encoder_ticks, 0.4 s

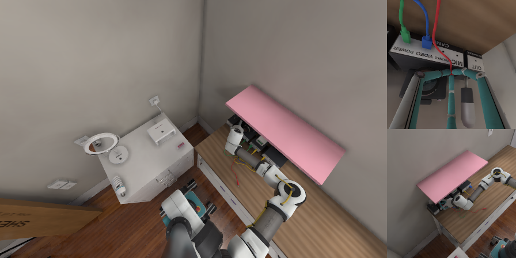R joints 98 6 -113 94 36 -60 31, 735 195 844, 70 23 -68, 1 94 33, 6, tips 0 -8 200, 7 5 200, -10 6 200. Torso joints 255. Base. Camera 128 45 1759, 30 36 -89, 76 -65 0
3159,2119,763,3117,2456,1362,2402,6,0,-8,200,7,5,200,-10,6,200,255,0,0,2048

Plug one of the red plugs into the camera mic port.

3155,2061,770,3103,2487,1238,2498,0,0,-4,198,3,-3,198,-9,6,200,255,0,0,2048
